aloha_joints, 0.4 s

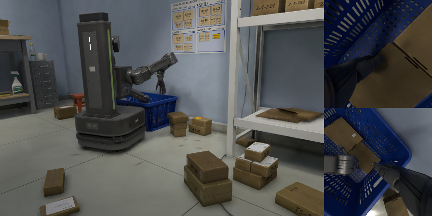R joints 120 37 -127 94 -60 76 -120, 472 -170 347, -67 21 -71, 68 -21 -70, 31, tips 57 74 73, 28 113 89, 5 121 93, -18 114 89, -40 97 77. L joints 71 -2 -112 59 -103 56 48, 541 -55 64, 65 -25 -71, 66 -25 70, 32, tips 58 -73 72, 27 -114 88, 5 -121 93, -18 -115 89, -40 -96 78. Torso joints 50. Base. Camera -1467 -1088 673, 89 40 -22, 40 -91 -3
[1.237, -0.027, -1.962, 1.033, -1.799, 0.986, 0.846, 0.39, 0.058, -0.073, 0.072, 0.027, -0.114, 0.088, 0.005, -0.121, 0.093, -0.018, -0.115, 0.089, -0.040, -0.096, 0.078, 2.090, 0.653, -2.218, 1.642, -1.047, 1.318, -2.087, 0.38, 0.057, 0.074, 0.073, 0.028, 0.113, 0.089, 0.005, 0.121, 0.093, -0.018, 0.114, 0.089, -0.040, 0.097, 0.077, 0.050, 0.000, 0.000, 0.000]

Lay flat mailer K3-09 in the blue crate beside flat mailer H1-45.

[1.180, -0.075, -1.861, 0.882, -1.833, 1.023, 0.733, 0.38, 0.058, -0.073, 0.072, 0.028, -0.113, 0.089, 0.005, -0.121, 0.093, -0.018, -0.115, 0.090, -0.040, -0.095, 0.078, 2.089, 0.653, -2.218, 1.642, -1.047, 1.318, -2.087, 0.38, 0.057, 0.074, 0.073, 0.028, 0.113, 0.089, 0.005, 0.121, 0.093, -0.018, 0.114, 0.090, -0.040, 0.096, 0.078, 0.050, 0.000, 0.000, 0.000]
